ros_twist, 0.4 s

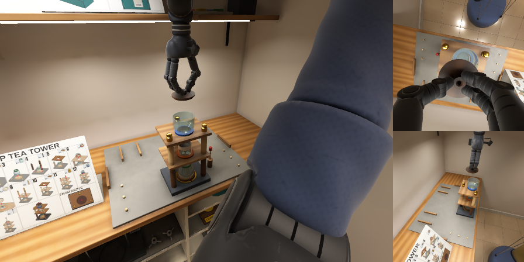R 442 -637 1264, 1 -1 -100, 46 89 0, 13, tips 0 -20 176, 15 14 177, -15 16 178. Base. Head -62 32. Camera 94 -85 1484, 40 -75 -53, -88 -47 0

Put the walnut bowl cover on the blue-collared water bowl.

twist: {linear: {x: -0.028, y: 0.055, z: -0.086}, angular: {x: 0.00, y: 0.00, z: 0.00}}
gripper: {position: 0.000}
thumb: {thumb_x: 0.000, thumb_y: 0.000, thumb_z: 0.000}
index: {index_x: 0.000, index_y: 0.000, index_z: 0.000}
middle: {middle_x: 0.000, middle_y: 0.000, middle_z: 0.000}
cmd_vel: {linear: {x: 0.000, y: 0.000}, angular: {z: 0.000}}
head: {pan: 0.00, tilt: 0.00}
